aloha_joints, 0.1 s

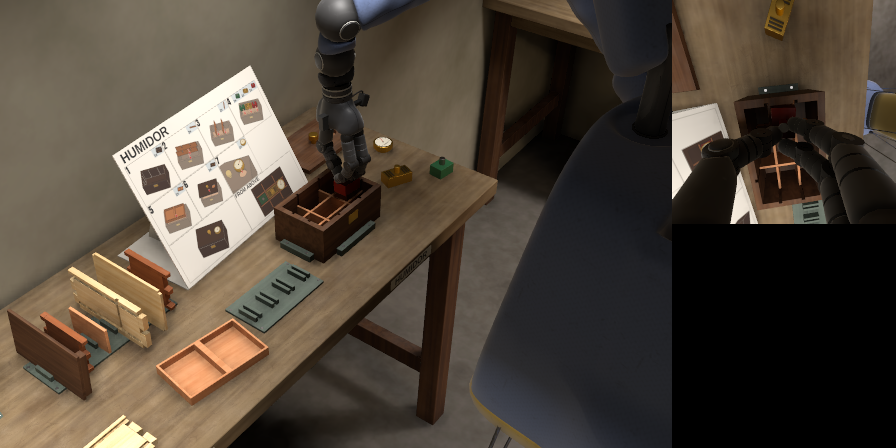R joints 113 30 -120 105 -69 18 -15, 735 -147 115, -8 -1 -100, -100 4 8, 0, tips 0 -13 176, 15 14 178, -15 4 175. Torso joints 693. Base. Camera -328 948 1175, 55 -56 -62, -71 -70 0
[1.966, 0.519, -2.096, 1.838, -1.206, 0.312, -0.258, 0.00, 0.000, -0.013, 0.176, 0.015, 0.014, 0.178, -0.015, 0.004, 0.175, 0.693, 0.000, 0.000, 0.000]

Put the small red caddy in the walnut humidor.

[1.968, 0.526, -2.097, 1.858, -1.196, 0.283, -0.261, 0.00, 0.000, -0.007, 0.174, 0.015, 0.003, 0.174, -0.015, 0.003, 0.175, 0.693, 0.000, 0.000, 0.000]
